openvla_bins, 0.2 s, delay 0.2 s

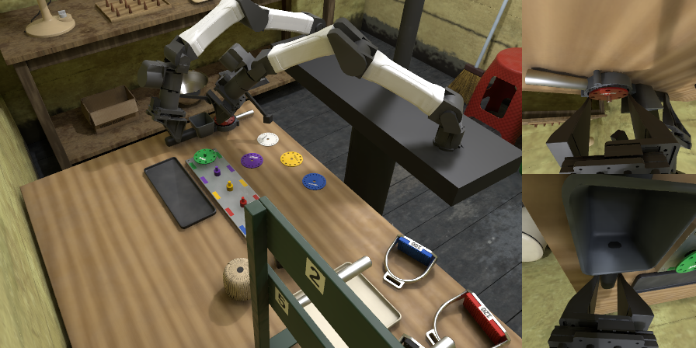R -255 -112 1302, -23 91 33, 50 40 -77, 30. L -114 -183 1349, -64 37 68, -37 62 -69, 64. Camera 823, -3 -73 -68

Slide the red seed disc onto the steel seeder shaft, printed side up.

128 128 128 128 128 128 169 129 128 128 127 129 127 254
